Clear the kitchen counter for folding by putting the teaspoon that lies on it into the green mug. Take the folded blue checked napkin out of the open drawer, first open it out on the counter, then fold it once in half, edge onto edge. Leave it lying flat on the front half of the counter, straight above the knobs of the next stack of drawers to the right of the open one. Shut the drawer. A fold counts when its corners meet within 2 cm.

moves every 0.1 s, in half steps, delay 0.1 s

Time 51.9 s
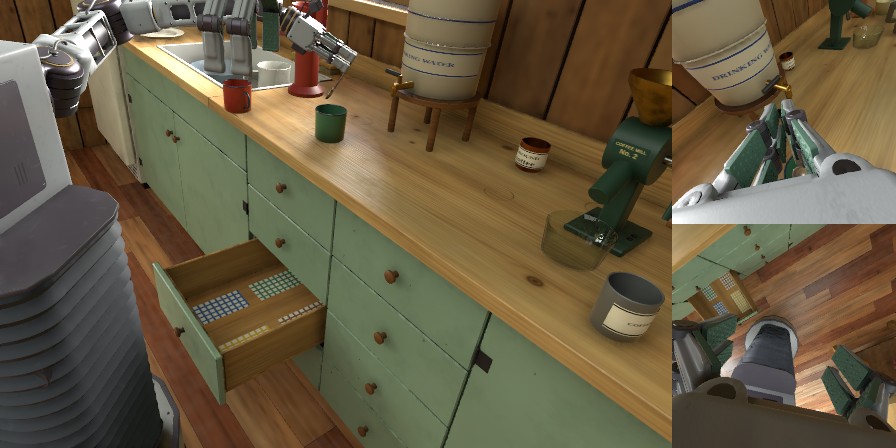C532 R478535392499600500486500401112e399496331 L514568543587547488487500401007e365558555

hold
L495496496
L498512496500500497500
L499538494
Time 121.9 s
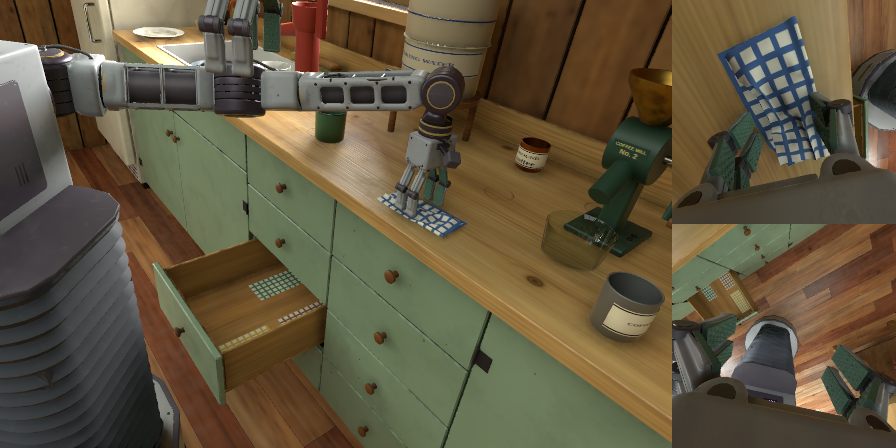C532 R478535392499600500486500401112e399496331 L555613455500600500421500439071e458570480

hold
hold
L490494503500500500482
L484490508
L479490512
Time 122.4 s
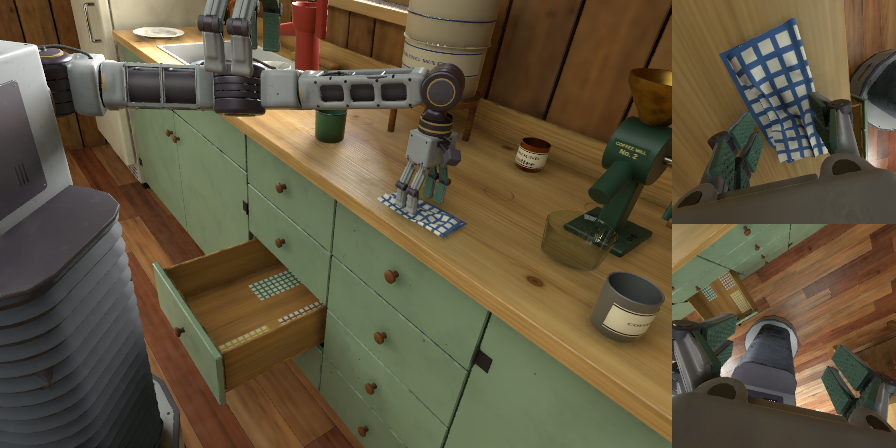C532 R478535392499600500486500401112e399496331 L554612456500600500421500439054e458571483

L480490510500502500500
L486494505
hold
hold
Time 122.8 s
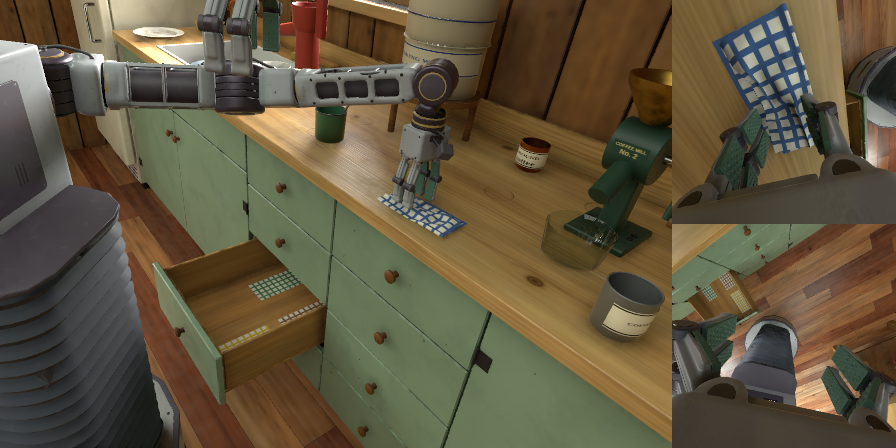C532 R478535392499600500486500401112e399496331 L552612458500600500420500440053e457572487

hold
hold
hold
L497496500
L497496500
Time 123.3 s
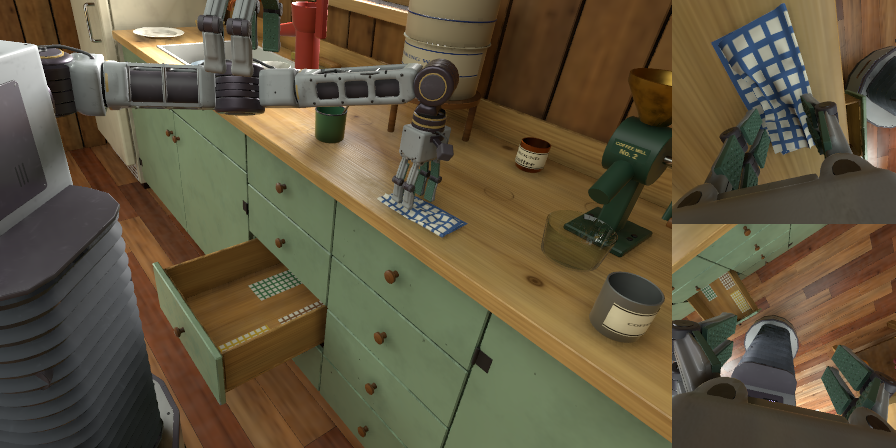C532 R478535392499600500486500401112e399496331 L552612458500600500420499440053e457572487

hold
L496496499
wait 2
L496508499500498500504
L496518499
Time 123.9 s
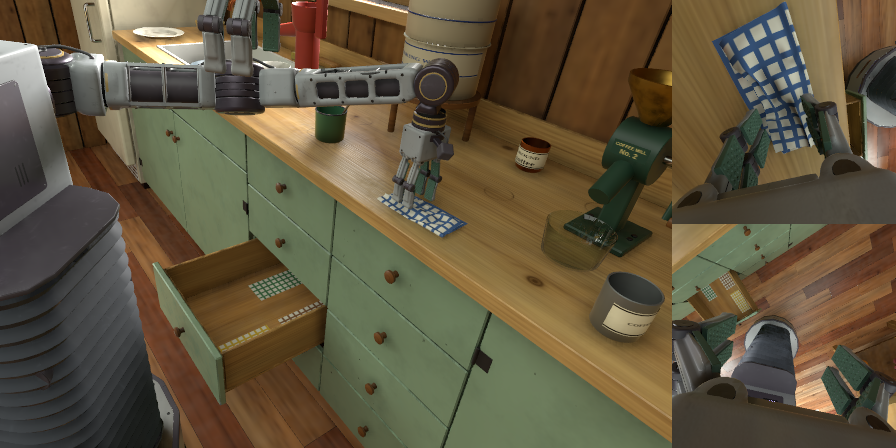C532 R478535392499600500486500401112e399496331 L552612458500600500420500440054e457572487

L496514499
L496502499
hold
hold
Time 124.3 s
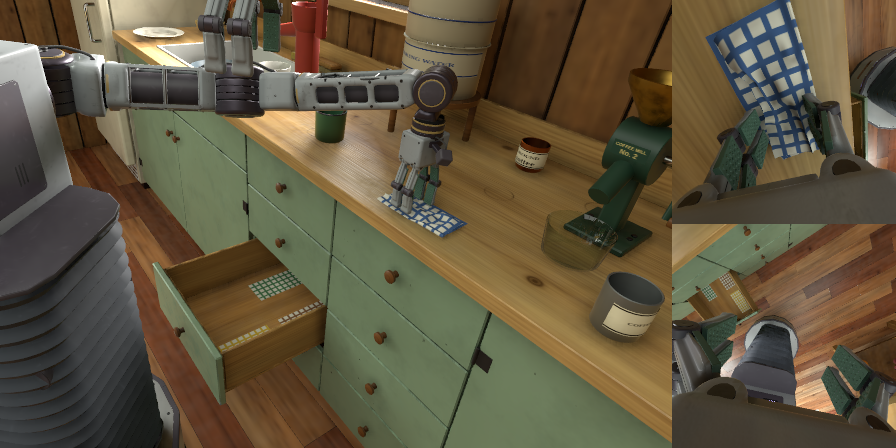C532 R478535392499600500486500401112e399496331 L552615458500600500421499439057e457574487

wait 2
L497498498
L496500499
L496502499
L496502499
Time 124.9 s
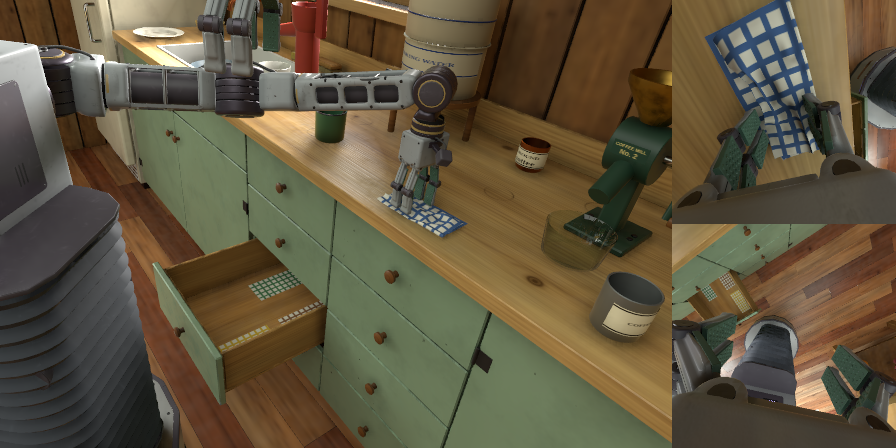C532 R478535392499600500486500401112e399496331 L552615458499600500421499439057e456574488

L497502498
L497502498
L496496499
hold
hold
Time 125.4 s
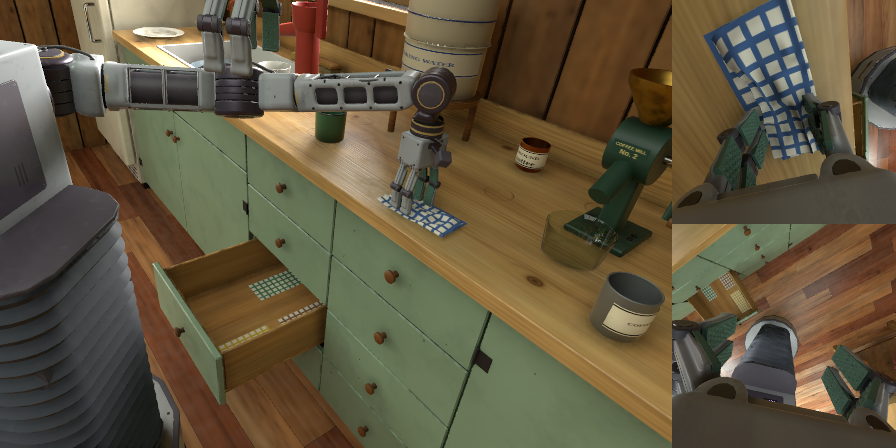C532 R478535392499600500486500401112e399496331 L552615458500600500421500439057e456574488

hold
hold
hold
L497498498
L497500498
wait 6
L495502496499500502511
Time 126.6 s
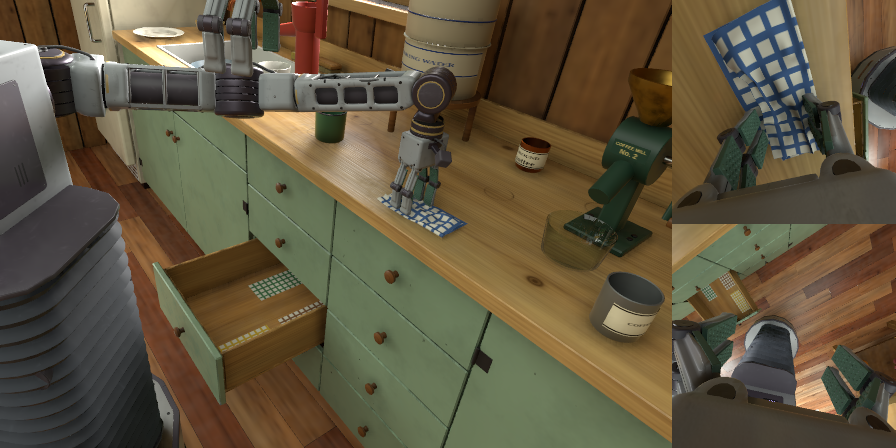C532 R478535392499600500486500401112e399496331 L552615458500600500421500439057e457574487

L495504496
hold
hold
hold
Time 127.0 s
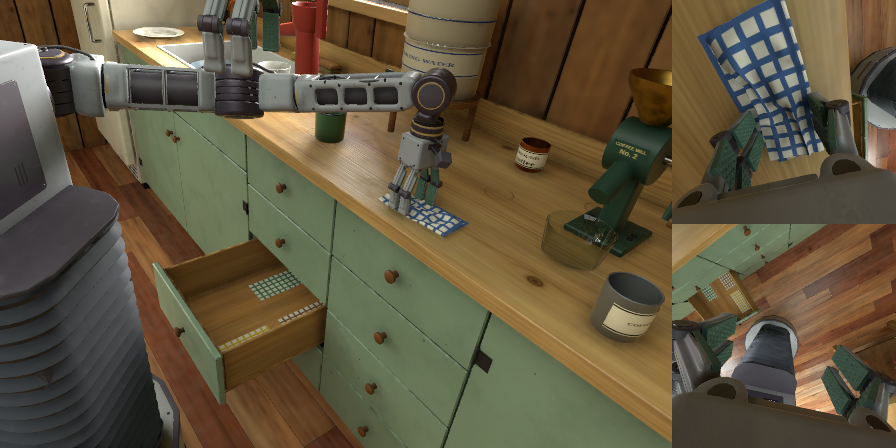C532 R478535392499600500486500401112e399496331 L552616458499600499421499439069e457574487

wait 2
L497492500
L497486500
L496484499
hold
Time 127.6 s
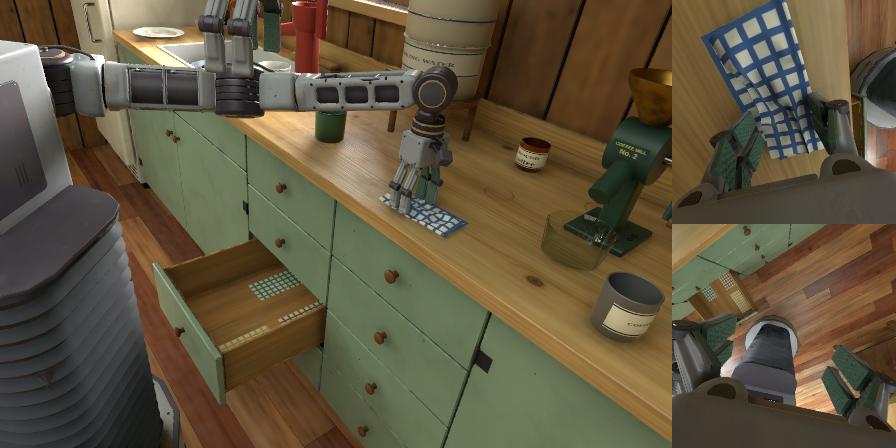C532 R478535392499600500486500401112e399496331 L552614458499600499421499439069e457573487

hold
hold
L498498499501500498487
L501498498
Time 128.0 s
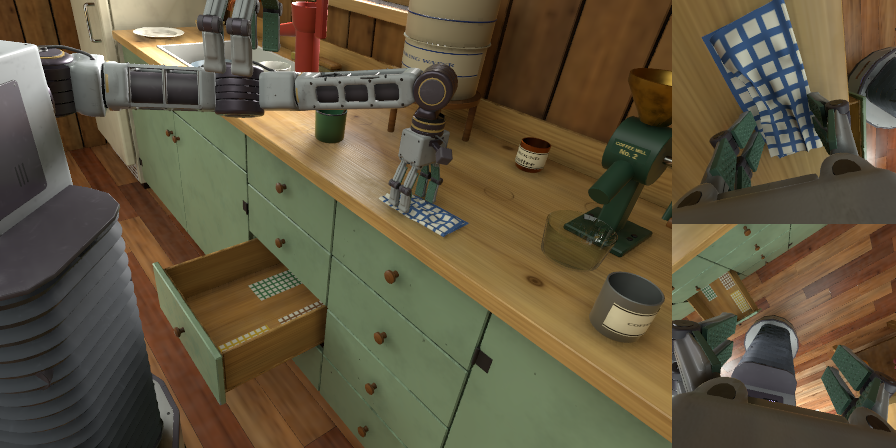C532 R478535392499600500486500401112e399496331 L552614458499600499421499439066e457573487

L501498498
L501496498
hold
hold
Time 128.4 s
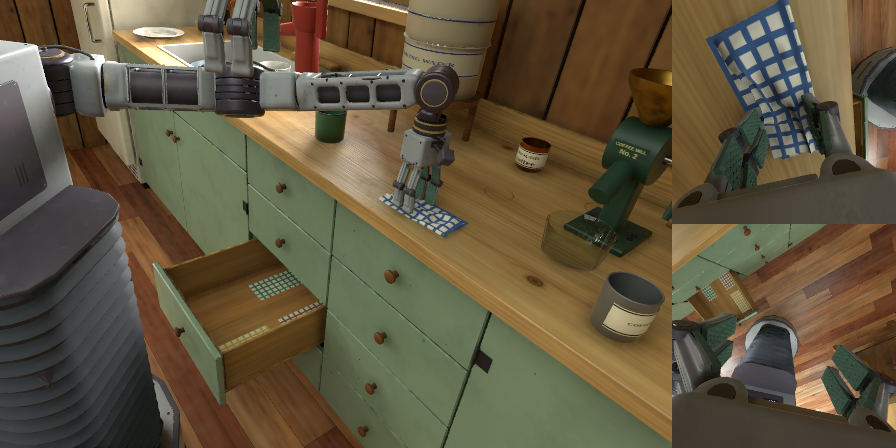C532 R478535392499600500486500401112e399496331 L553614458499600500421499439056e457573485

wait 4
L497498498
L497500498
L496502499
L496502499
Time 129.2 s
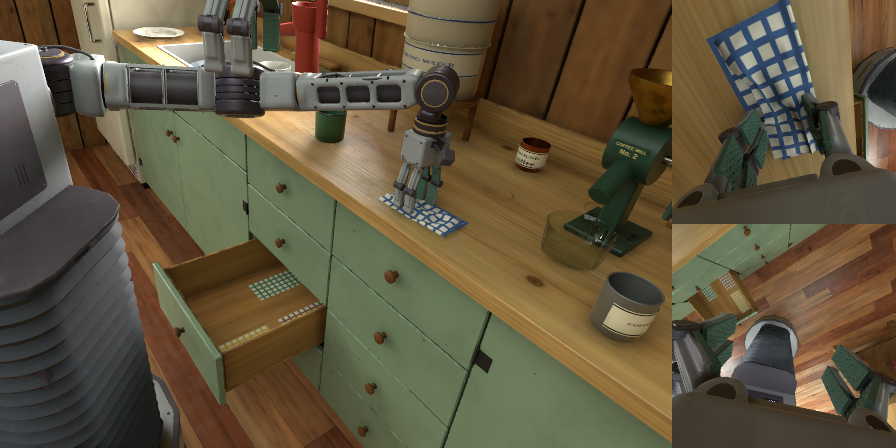C532 R478535392499600500486500401112e399496331 L553615458499600500421499439056e457573485

L496502499
hold
L496502499
L497504498
L496496499
hold
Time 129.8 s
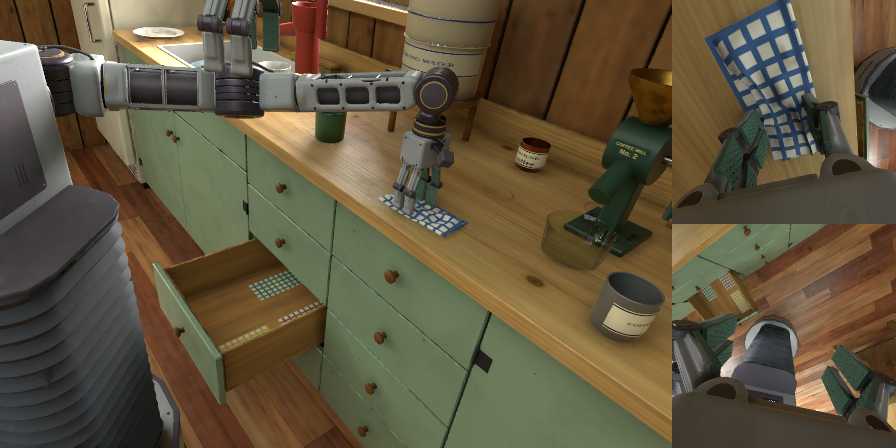C532 R478535392499600500486500401112e399496331 L553615458500600500421500439056e457573485

hold
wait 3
L497500498
L497502498
hold
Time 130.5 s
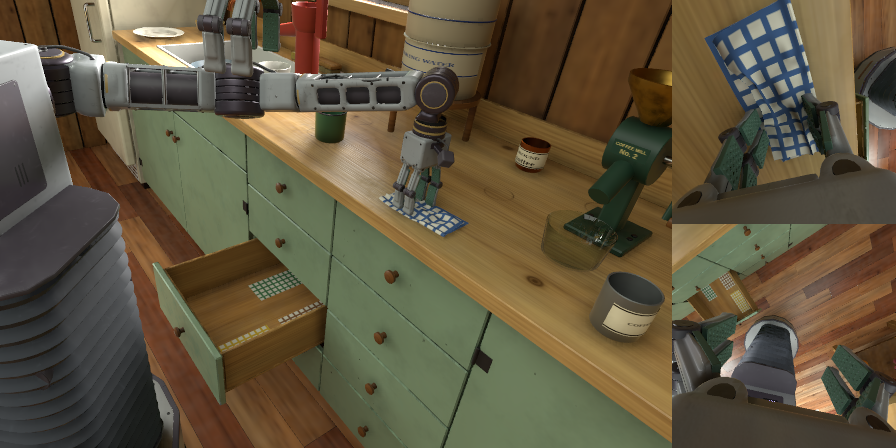C532 R478535392500600500486500401112e399496331 L553615458500600500421500439056e457573485

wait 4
L496496499
hold
hold
hold
L495500496500500500506
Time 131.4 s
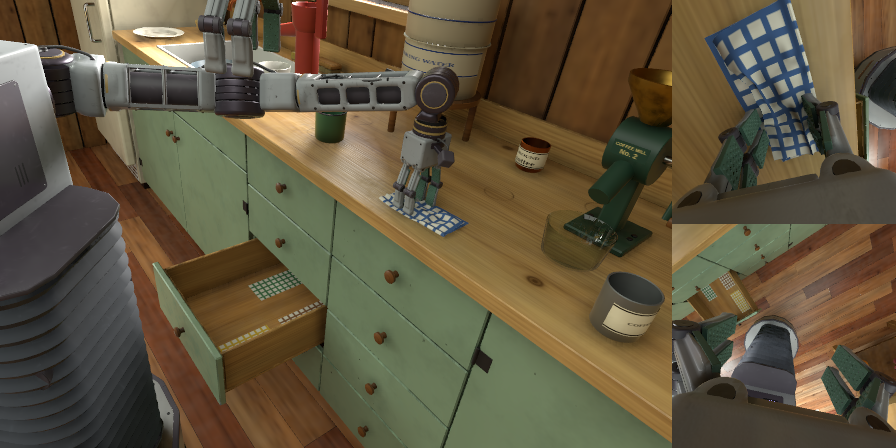C532 R478535392499600500486500401112e399496331 L553615459500600500421499439056e457573485

L495504496
hold
hold
hold
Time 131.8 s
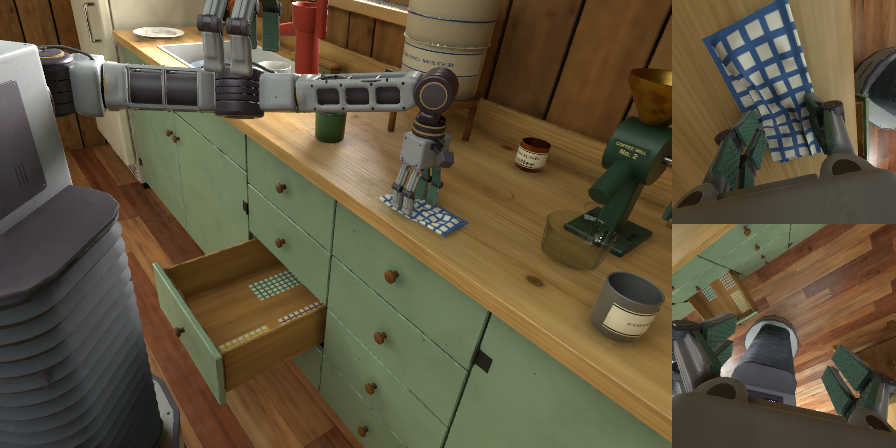C532 R478535392499600500486500401112e399496331 L553616458500600500421500439062e457574485

hold
hold
L496502499500500500505
L496504499
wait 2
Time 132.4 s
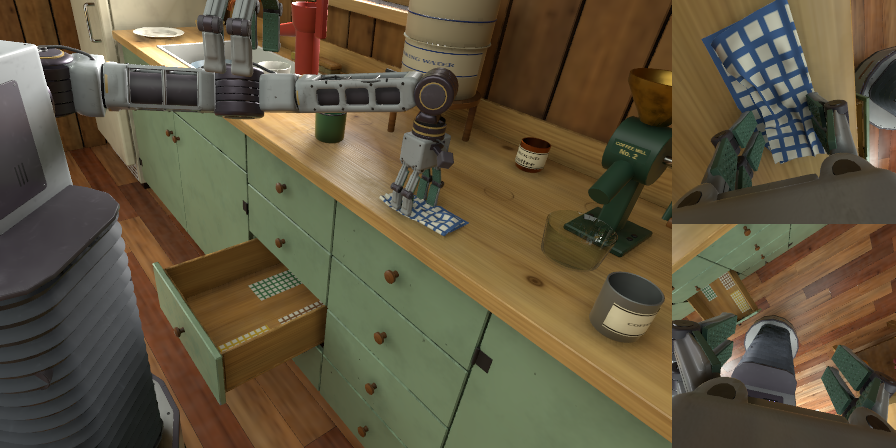C532 R478535392499600500486500401112e399496331 L553616458500600500421500439067e457574486

hold
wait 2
L496486499
L496468499
L492452494502502497500
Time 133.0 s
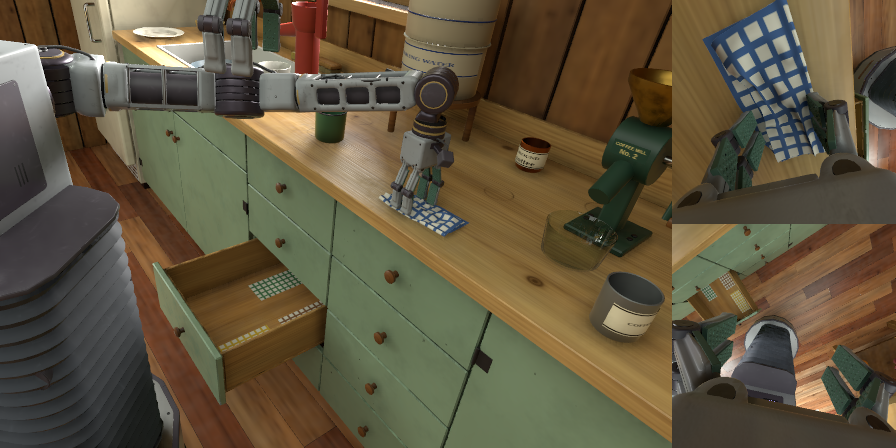C532 R478535392499600500486500401112e399496331 L553613458500600500421500439067e457573485

L484444488505502494500
L475444484508500489500
L469448482509500487500
L478468486507500490500
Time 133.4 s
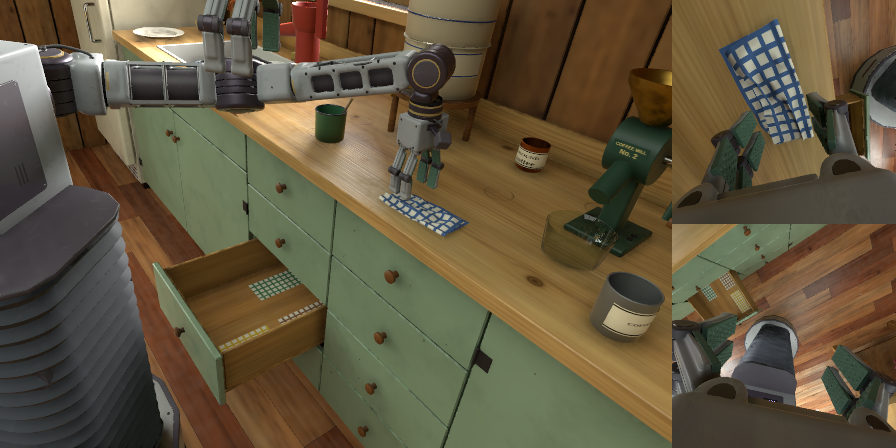C532 R478535392499600500486500401112e399496331 L549603456507600505421509440067e455572492

hold
L497498498
hold
L492496497500500500460
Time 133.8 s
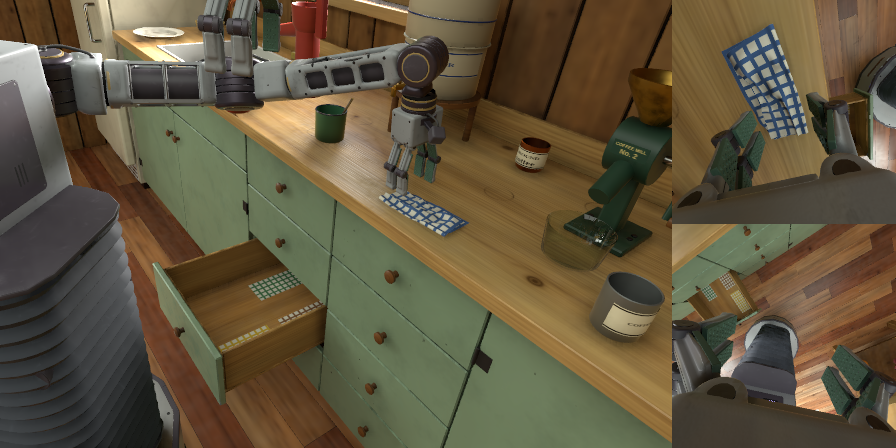C532 R478535392499600500486500401112e399496331 L548602455509599506421511440067e455572493

L473498493502500497460
L451502486506500495460
L439504482508500493471e481518546
L433506481507500490500
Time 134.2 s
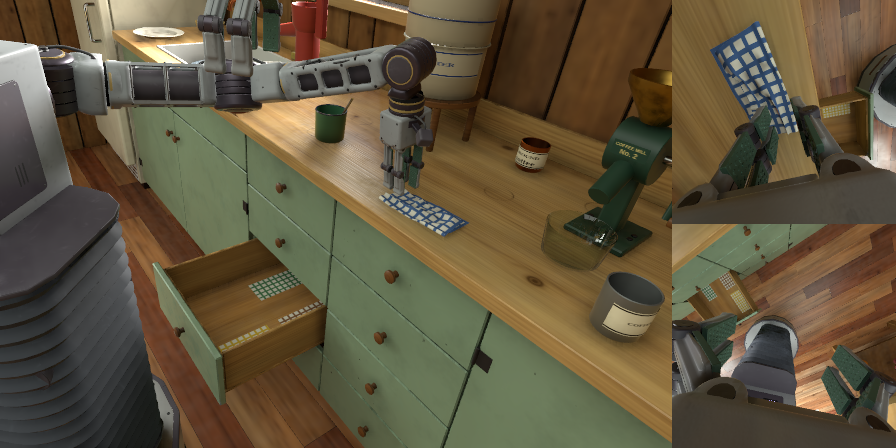C532 R478535392499600500486500401112e399496331 L540602453512599510421516440019e452575501

L424506479507500490500
L419506476507500490500e478510544
L410512477509500491500e475498544
L402518478510500490500e475504541
